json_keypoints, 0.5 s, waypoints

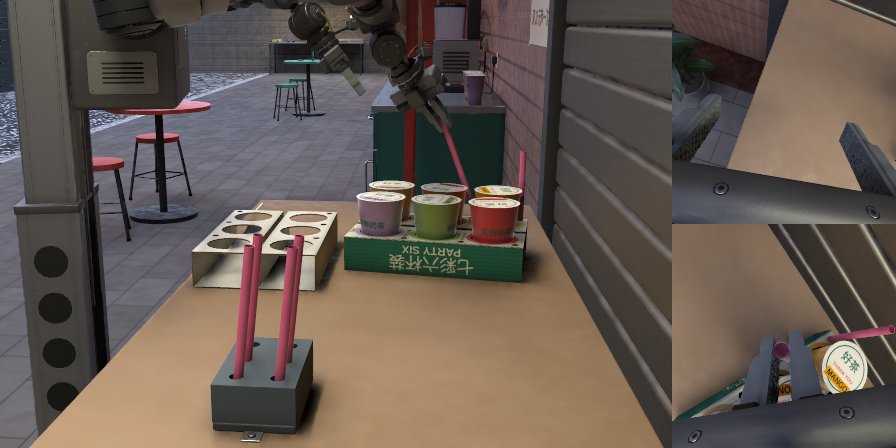R 669 99 256, 62 11 -78, 70 -54 47, 11. L 533 451 307, 61 -5 -79, -9 -100 0, 104. Base. Camera 252 -1611 469, 10 97 -24, 99 -11 0
{"right": {"points": [594.7, 85.9, 350.0, 657.9, 107.6, 249.2, 679.2, 91.0, 263.6]}, "left": {"points": [460.0, 456.8, 401.3, 528.1, 389.2, 306.3, 538.8, 512.5, 306.9]}, "base": [0.0, 0.0, 0.000]}

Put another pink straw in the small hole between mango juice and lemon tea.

{"right": {"points": [595.7, 86.6, 336.7, 659.7, 107.7, 236.4, 679.4, 92.3, 249.8]}, "left": {"points": [460.0, 456.7, 401.3, 528.1, 389.2, 306.3, 538.8, 512.5, 306.9]}, "base": [-0.1, 0.0, 0.000]}
